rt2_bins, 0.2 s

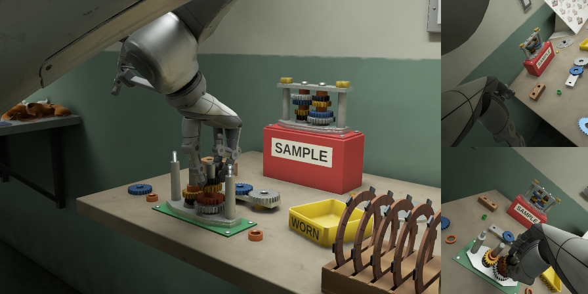R 521 156 79, 0 0 -100, 92 38 0, 21, tips 16 32 134, 26 69 135, 7 70 135, -11 45 62. L 500 480 189, 0 0 -100, -100 0 0, 104, tips 9 10 133, 25 -112 135, 6 -113 135, -11 -113 131. Camera 236 -559 303, 38 90 -23, 92 -39 -1

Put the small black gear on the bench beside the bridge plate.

0 128 128 134 128 128 128 239 128 128 128 128 129 128 128 128 128 128 128 127 128 128 128 128 128 128 0 128 128 128 128 128 128 128 128 128 128 128 128
